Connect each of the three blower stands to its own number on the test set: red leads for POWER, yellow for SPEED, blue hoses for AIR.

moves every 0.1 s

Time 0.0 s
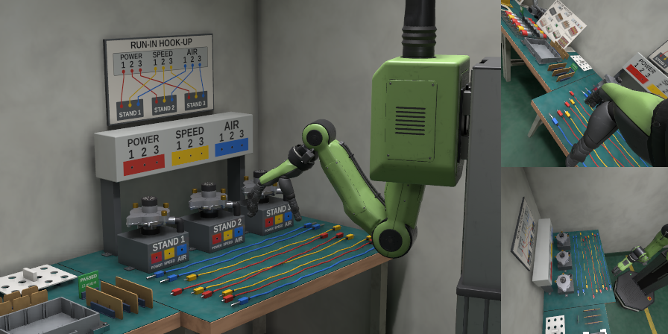C512 R513627704500600500407500536096t515488623i521606624m504606625r487607622e582633683

hold
B500500496
B500500485
B500500470
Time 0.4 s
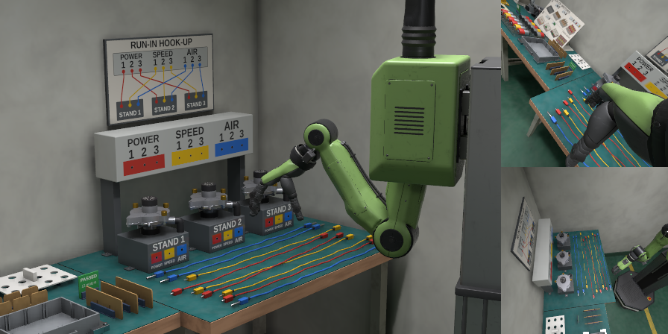C512 R516627707500600500408500539096t515488623i521606624m504606625r487607622e583633683

B500500457
B500500446
R501500500 B500500437
R501500500 B500500431
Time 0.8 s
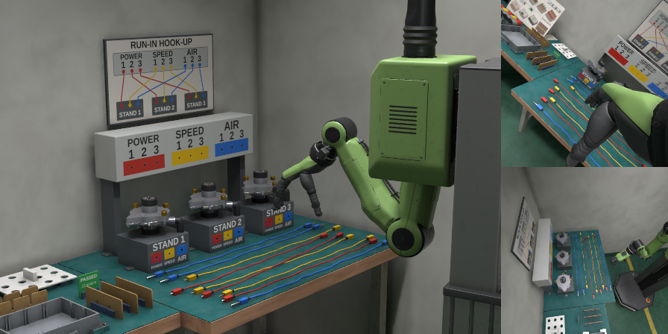C512 R530627719500600500416500554096t515488623i521606624m504606625r487607622e591633684

B500500428
B500500428
B500500432
B500500439
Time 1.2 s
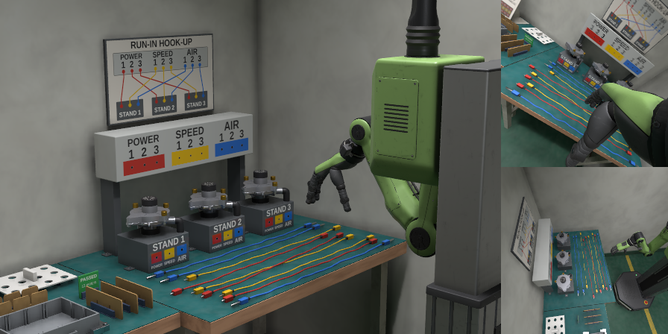C512 R550627731500600500429500571096t515488623i521606624m504606625r487607622e602633683

B500500449
B500500461
B500500474
R499500500 B500500488
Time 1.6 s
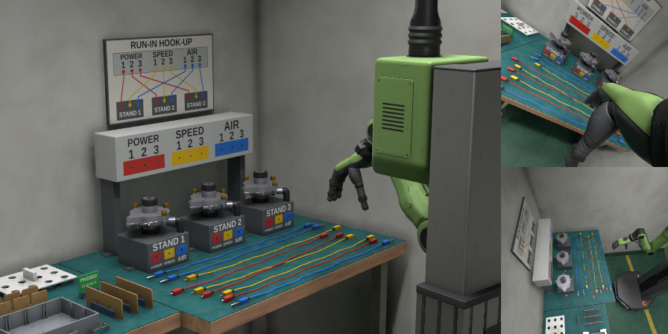C512 R561627735500600500437500578096t515488623i521606624m504606625r487607622e609633682

B505500504
B515500521
B527501537
R496502503 B537502551
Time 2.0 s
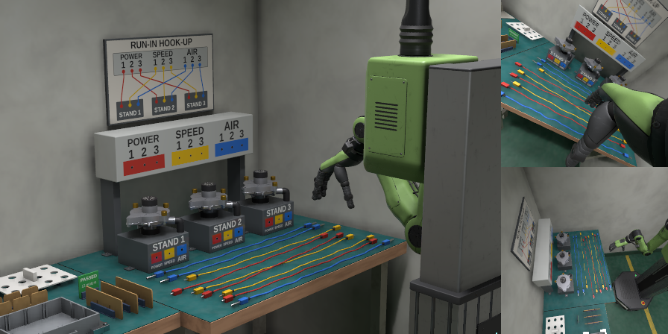C512 R548627738500600500431499573096t515488623i521606624m504606625r487607622e602633687

B545502560
B550503565
B551503568
B549503565
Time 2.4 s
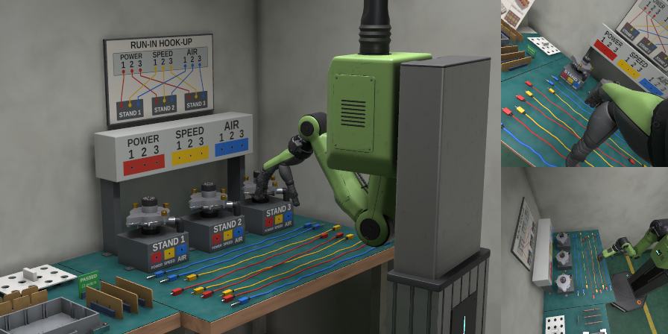C512 R511627742500600500418500557096t515488623i521606624m504606625r487607622e576633703

B544503557
B535502546
B525501531
R503498498 B513501516
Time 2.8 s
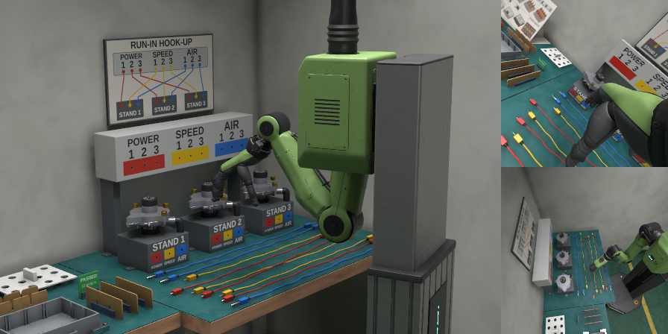C512 R488627741500600500412500547096t515488623i521606624m504606625r487607622e555633711

R503498499
hold
hold
hold
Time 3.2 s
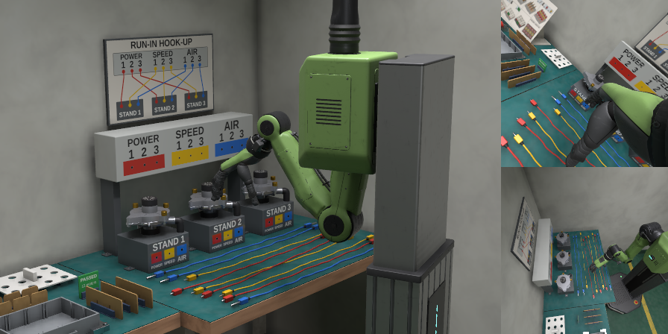C512 R489627741500600500412500547096t515488623i521606624m504606625r487607622e554633712

hold
hold
hold
B500500500
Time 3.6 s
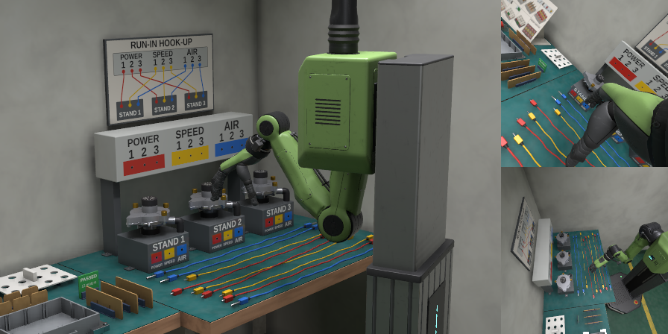C512 R488627741500600500411500546096t515488623i521606624m504606625r487607622e554633712

Ri499500500m500491500r500498500
Ri497500500m500470494r500475500
Ri495500500m501448474r501445484
Ri495500500m502451454r502442458
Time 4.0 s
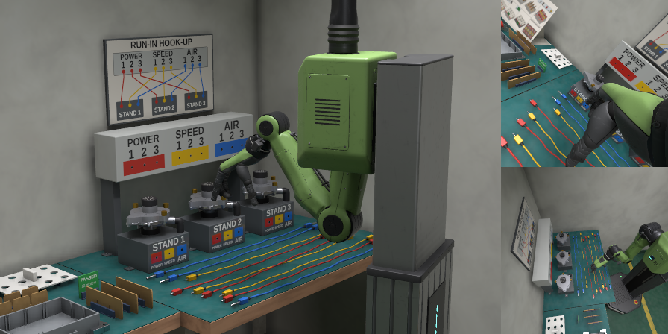C512 R488627741500600500411500547080t515488623i517605624m505561608r488562613e554633712

Rm502472458r502464447
Rr501490466
Rr501499486
Rr501500495
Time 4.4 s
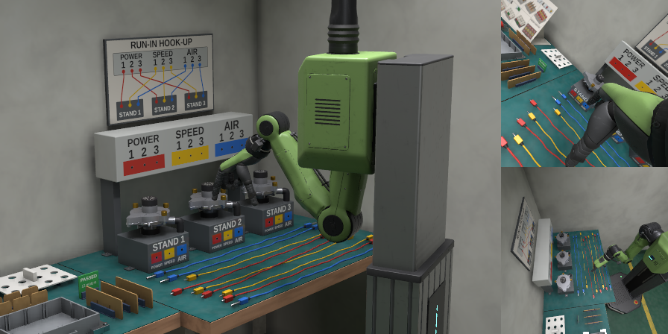C512 R488627741500600500411500547072t515488623i515605624m506544575r490540568e554633712

hold
Rr500500499
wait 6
R495507502498502500500t500505502i500489502
R489514504496505501500t500512502i500483502
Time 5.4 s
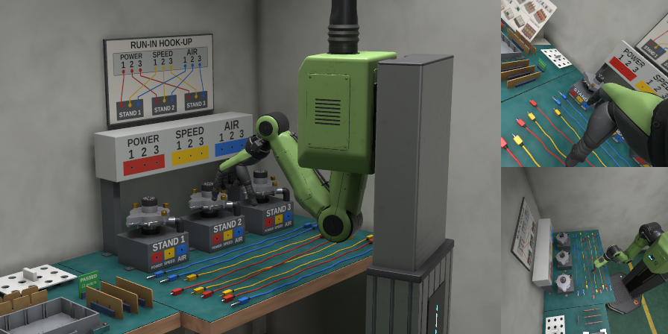C512 R488628741500600499412501548069t515489623i515602624m506544575r490540566e554633712

R483516505494509504500t500511501i500485501
R478515507493512508500t500512500i500489500
R473517508492515511500t500509500i500489500
R470520509490518514500t500511500i500496500
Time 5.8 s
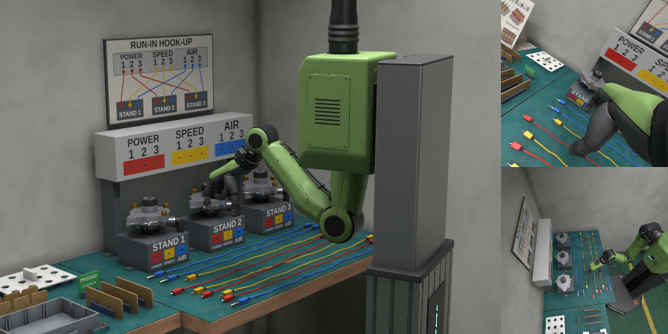C512 R477635744489599489422498562044t515504625i515583626m506544575r490540566e554633710

R469523509488519515500t500511500i500496500
R470525509488519516500t500505500i501494500m500500499r500500499
R472525509487519517500t500499500i500497500r500500499
R476526508486519517500t500501500i500497500
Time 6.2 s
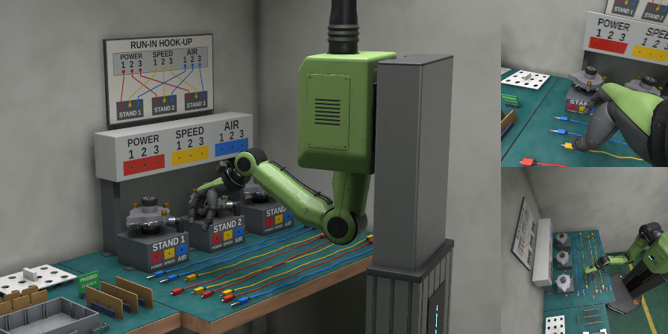C512 R463646747462590477444497583033t515512625i516577626m506544574r490540566e556634708

R480525506486518516500t501513498i501489498m500500498r500500498
R483524505487516516500t500502500i500501500m500500501r500500501
R487521504489513514500t499499500m500500501r500500501
R492516503491511511500
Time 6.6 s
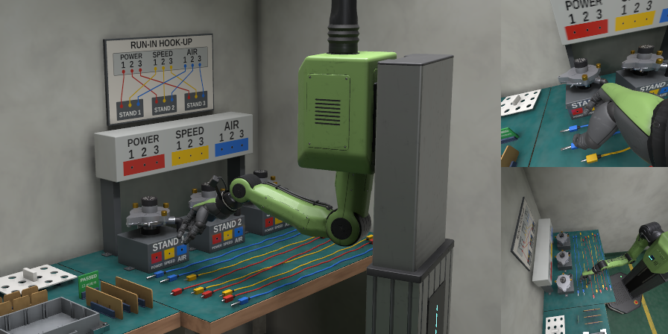C512 R454655749438573473465505593029t515516624i515576625m506544574r490540566e558634705

R496511502493508508500
R497508501495505505500
Ri500501500
R500501501500501501500
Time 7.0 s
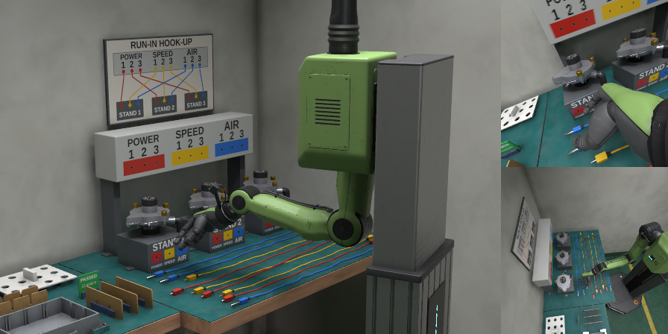C512 R452659749430566472472510595031t515515624i515578626m506544574r490540566e559634705

hold
R500500500500500500500
R500500500
R500505500e500505500
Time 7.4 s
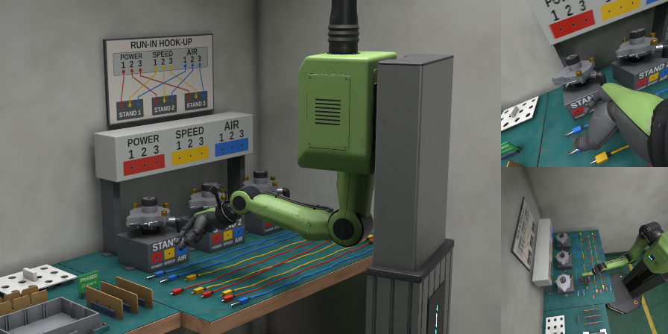C512 R452659749429565473472510596032t515515624i515579626m506544574r490540566e559634705

R500514500e500514500
R500520500e500520500
R500520500e500521500
R500516500e500518500
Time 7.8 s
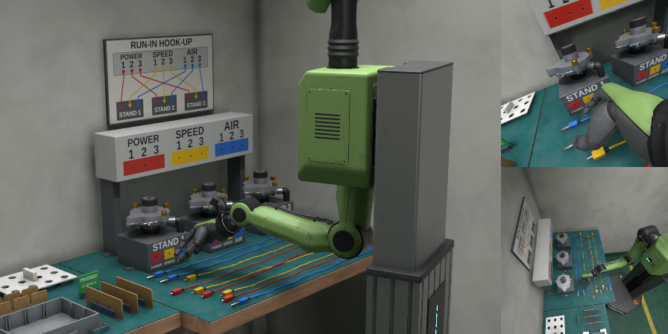C512 R452667749430566473472510596032t515515624i515579626m506544574r490540566e559641705

R500509500e500510500
hold
hold
hold
hold
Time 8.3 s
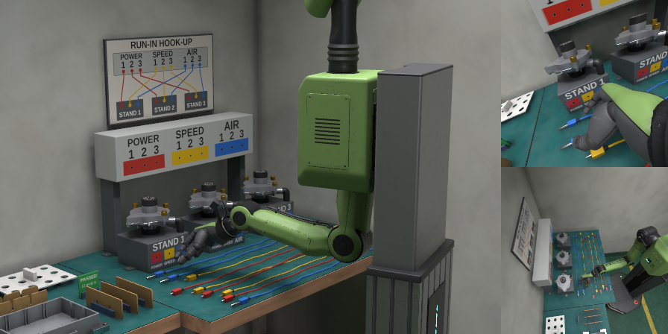C512 R452669749430565473472510596032t515515624i515579626m506544574r490540566e559644705

R497501499
R493501498499500500500
R487502497498500500500
R483505496497500500500
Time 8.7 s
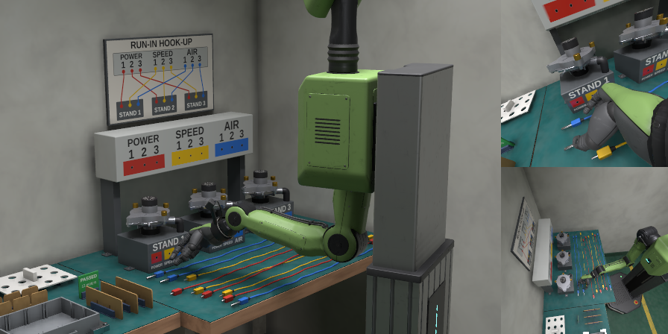C512 R448670748430565471472512595032t515515624i515579626m506544574r490540566e556644705

R481507496496500499500
R481509496496500499500
R483511498497500499500
R488513499498500499500
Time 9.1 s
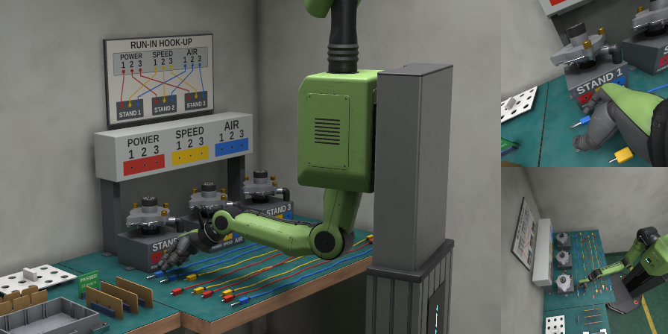C512 R440674746431564467472517594032t515515624i515579626m506544574r490540566e548643705

R494512499
R498508500
R500504500
R501502500
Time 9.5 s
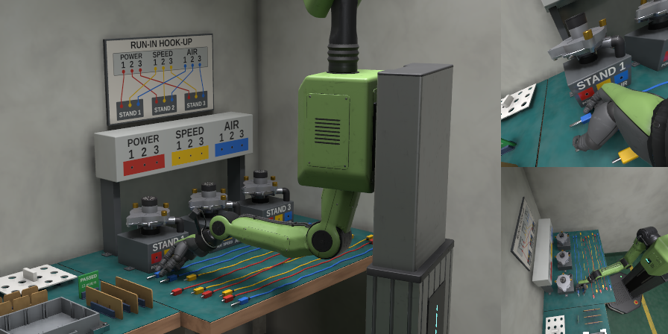C512 R439677746431564467472518594032t515515624i515579626m506544574r490540566e546642706

hold
hold
R501500501504496497500t500505500i499496500
R502501501507493494500t500512500i499488500
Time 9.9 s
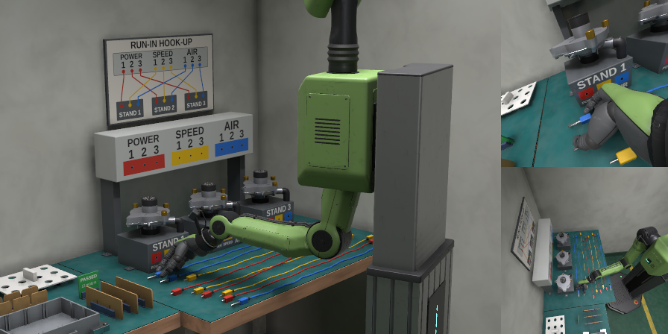C512 R440677747434567467468515594028t515517625i515577626m506544574r490540566e547642706

R502500501508492493500t500512500i500487500
R502500501508491493500t500511500
R502500502508491493500t501506498i501491498m500500499
R502500502508491493500t500501500i500496500m499500500
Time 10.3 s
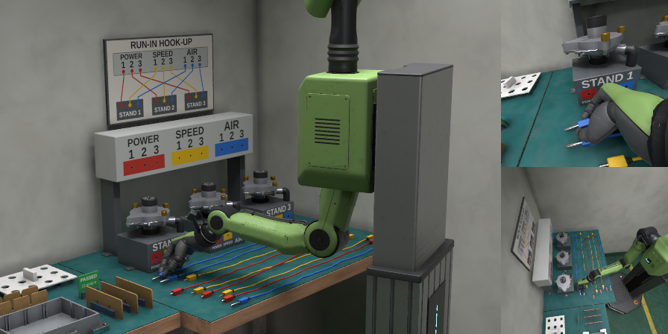C512 R441678747444577468459508591010t515530624i515565625m506544574r490540566e545642708

R502500501508491493500t500504499i500494499m499500500
R502500501508491493500t501514496i502486495m500500498r500500498
R501500501507490493500t502524491i504477490m501500497r500500497
R501499501507490493500t499497501i499505501m500500501r500500501
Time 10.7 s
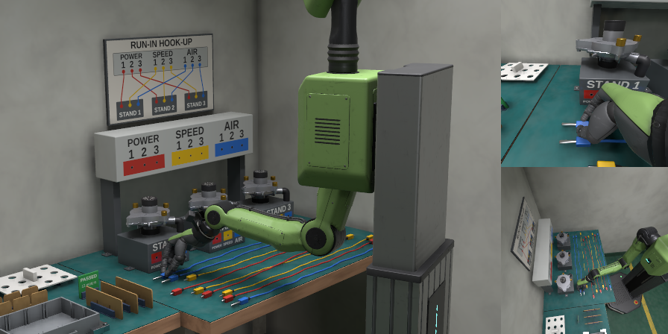C512 R442678748459587471445502584001t516534623i516557623m506544572r490540564e543641709

R501499501507490493500
R501500500506491494500t500501500i500501501m500500501r500500501
R501501500504495497500t500507498i501493498m500500497r500500497
R500500500501498499500t500498501i500502501m500500501r500500501
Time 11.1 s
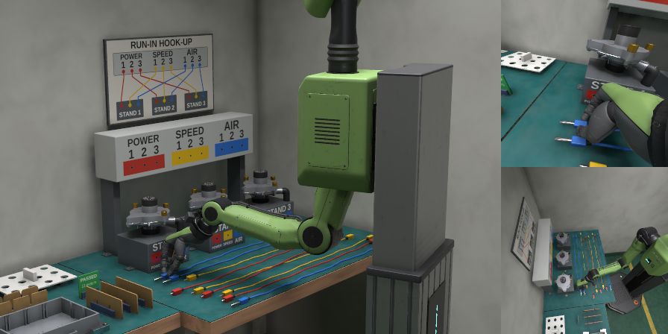C512 R443678748468591474437500578003t516534623i516559624m506544572r490540564e541641710

Ri499504501m500500502r500500501
R500500500500500500500t499496501i499505501m500500502
Rt500499500i500502500
hold
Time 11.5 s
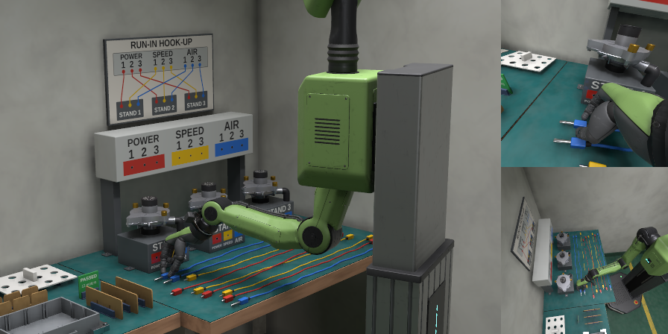C512 R443678748468591474437500577008t515530624i516564625m506544575r490540566e541641710

Ri500499500
R500499500500499499500
R500499500501498499500
R500499501501498499500
R502500501501499499500
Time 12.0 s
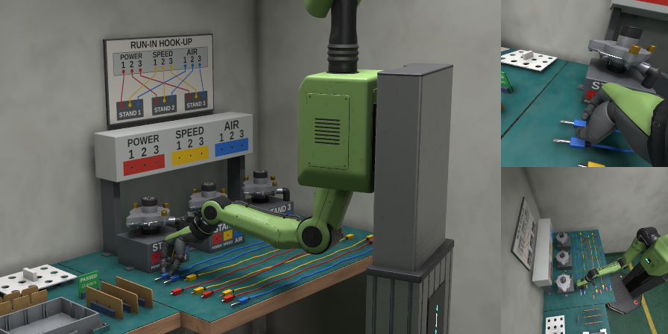C512 R443678748470592474435500576008t515531624i515563626m506544575r490540566e541641711

R502500501501499499500
hold
hold
Rt500501500i500498500
Rt500505500i501495500
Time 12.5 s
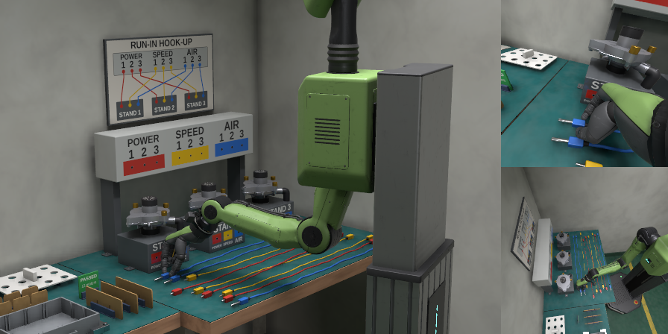C512 R444678749471592475435500576007t515531624i515562626m506544574r490540566e541641711

Ri501495500
Rt500504500i501494500
Rt500506498i500493498m500500499
Rt501516494i502483493m500500497r500500498
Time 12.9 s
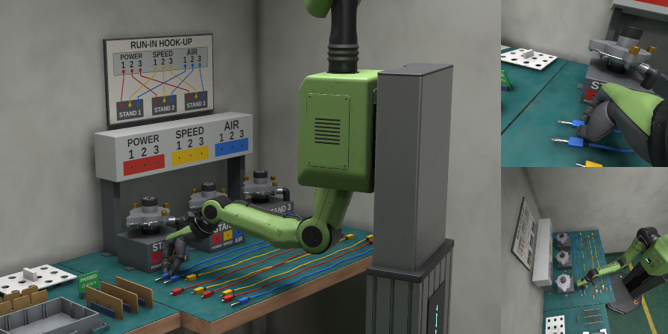C512 R444678749471592475435500576002t515534625i516558626m506544574r490540566e541641711

Rt503526489i505475487r500500497
Rt503527488i505474487m500500497r500500497
Rt503527488m500500497r500500497
R501495500m500500497r500500497
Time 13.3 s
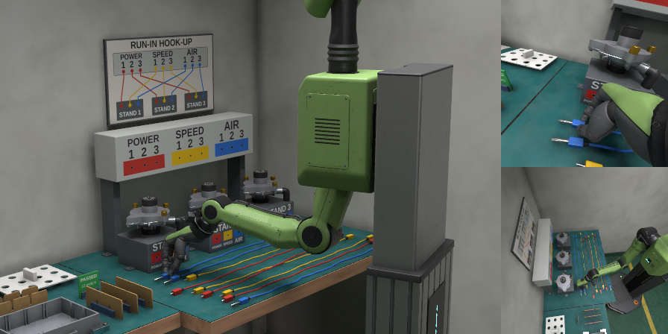C512 R444678749471592475435500576000t515535624i516557625m506544570r490540562e541641711

R502489501m500500497r500500497
R506481503500501500500m500500497r500500497
R512474505501502500500
R523471510499506499500m500500497r500501498
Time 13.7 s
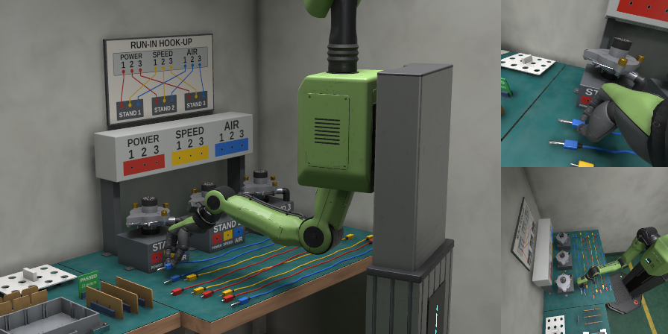C512 R447670750471593476436499577000t515535624i517557625m506544567r490540558e543641712

R533473516495513498500
R539479521492519497500m500500497r500501498
R539487525491523496500
R538493526490525495500
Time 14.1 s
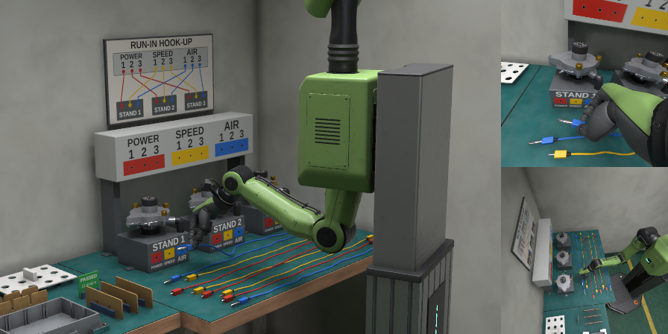C512 R462661759468591475458510590000t515535624i517557625m506544564r490542556e552642720

R537496526491525495500m500501499r500502499
R536499527493526495500
R536501528494526496500
R535502528496527497500
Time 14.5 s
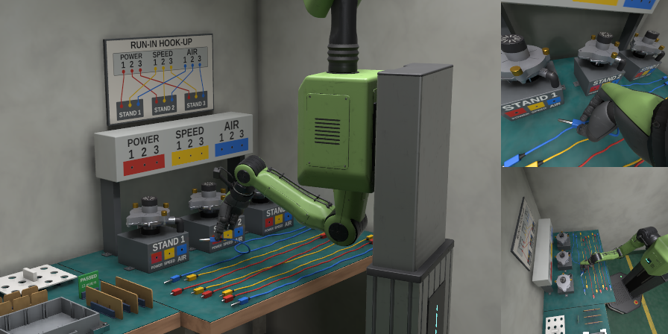C512 R478660771464591478497523597001t515535624i517557625m506545563r490544555e560640731

R534502527497527497500
R533503527498526497500
R532504527499526498500
R531505528500527499500
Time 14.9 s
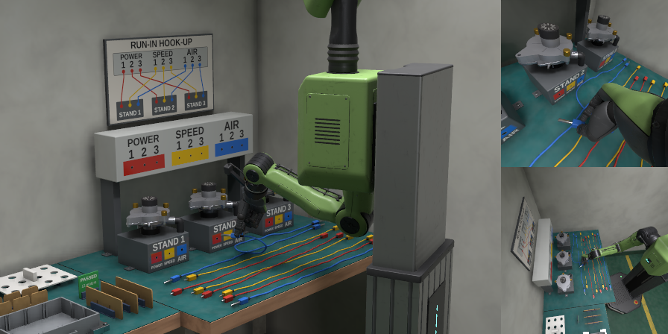C512 R492662783460591490536526590001t515535624i517557625m506545563r490544555e568637740

R530507530501527499500
R527510534502525500500
R524513538503522500500
R513513537503514500500
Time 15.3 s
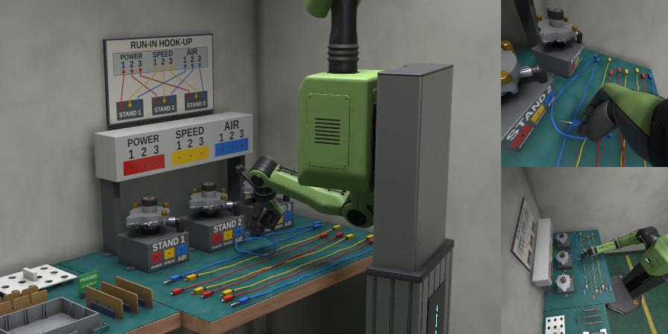C512 R503666798460591508567523570001t515536624i517557625m506545563r490544555e572633747

R499512533502506500500
R491508525
R490503516500500501500
R493500507
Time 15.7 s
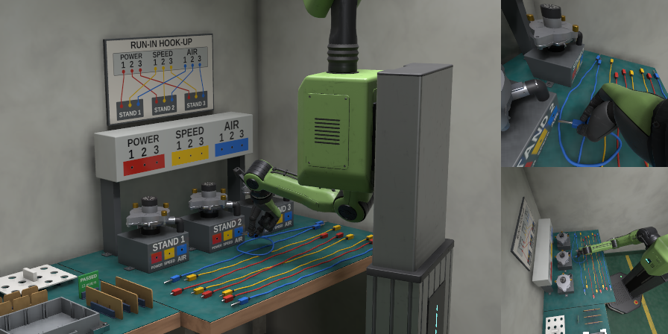C512 R501670810460591511571523567001t515536624i517557625m506545563r490544555e566631751

R498499502
hold
hold
R501501501500503501500t504527489
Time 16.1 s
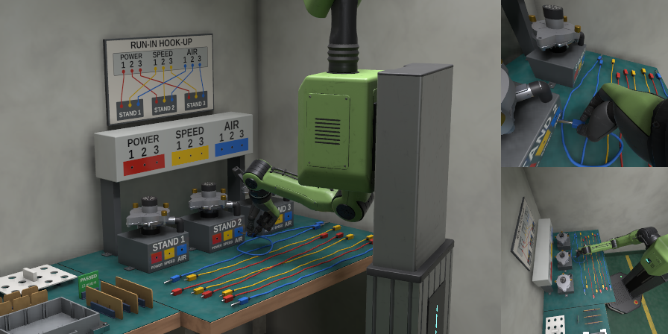C512 R500670810459591511571523567001t515536624i517557625m506545563r490544555e566631751

R502501501500505501500
R500501501500504501500
R498500502
R497500503
